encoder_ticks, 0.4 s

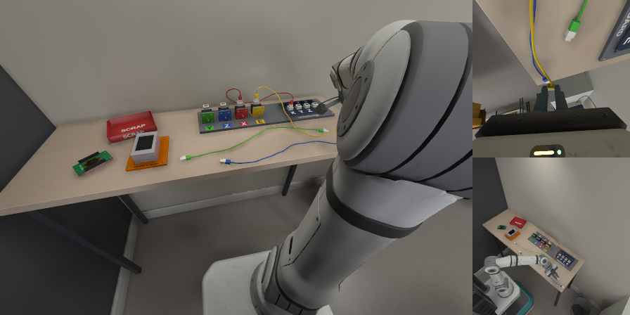R joints 33 -1 111 -39 48 -96, 410 -355 79, 11 -63 -77, 98 -5 18, 13. Torso joints 226. Base. Head -10 45. Camera 3 135 400, 70 -13 -71, -18 -98 0
2428,2032,3306,1609,2596,953,13,226,0,0,2048,1929,2560

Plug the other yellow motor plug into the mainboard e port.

2441,2087,3182,1789,2671,976,0,226,0,0,2048,1928,2560
